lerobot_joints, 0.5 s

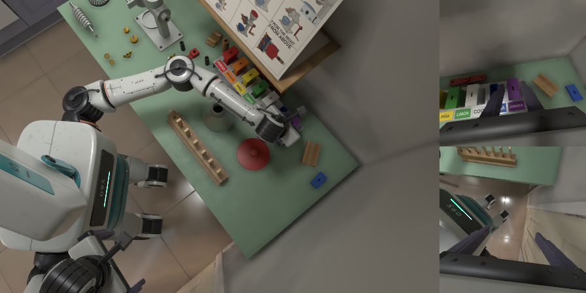R joints -11 141 64 108 154 -102 22, 250 -170 328, 0 0 -100, 64 -77 0, 128. L joints 99 22 -94 58 63 -86 76, 708 276 115, 44 37 -82, 65 -76 0, 46. Torso joints 292. Camera 474 -51 1063, -1 23 -97, 100 6 0
{"right_j1.pos": -10.6, "right_j2.pos": 141.3, "right_j3.pos": 64.2, "right_j4.pos": 107.7, "right_j5.pos": 153.7, "right_j6.pos": -102.5, "right_j7.pos": 21.8, "right_grip.pos": 100, "left_j1.pos": 99.0, "left_j2.pos": 22.1, "left_j3.pos": -93.5, "left_j4.pos": 58.1, "left_j5.pos": 63.2, "left_j6.pos": -85.8, "left_j7.pos": 76.4, "left_grip.pos": 36, "t1.pos": 292.3}

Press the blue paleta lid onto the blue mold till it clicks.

{"right_j1.pos": -10.6, "right_j2.pos": 141.4, "right_j3.pos": 64.3, "right_j4.pos": 107.5, "right_j5.pos": 153.8, "right_j6.pos": -102.6, "right_j7.pos": 21.7, "right_grip.pos": 100, "left_j1.pos": 104.0, "left_j2.pos": 30.0, "left_j3.pos": -93.0, "left_j4.pos": 75.4, "left_j5.pos": 65.8, "left_j6.pos": -93.4, "left_j7.pos": 82.9, "left_grip.pos": 36, "t1.pos": 291.2}
